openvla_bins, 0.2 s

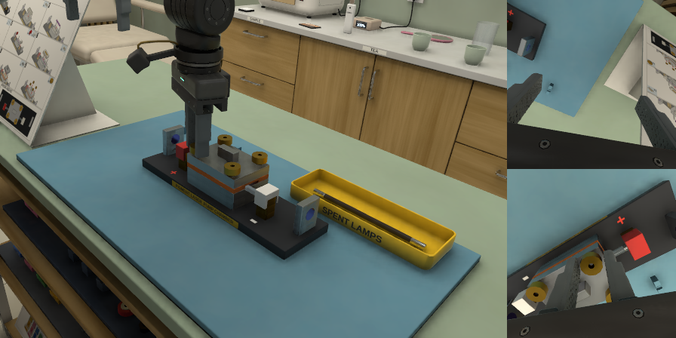R -88 -39 705, -7 88 48, -45 -45 77, 29. L -270 -261 778, -7 88 48, -87 -29 40, 110. Camera 1258, 7 -88 -48

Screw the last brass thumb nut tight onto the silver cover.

128 128 128 126 149 139 40 128 128 128 128 128 128 255
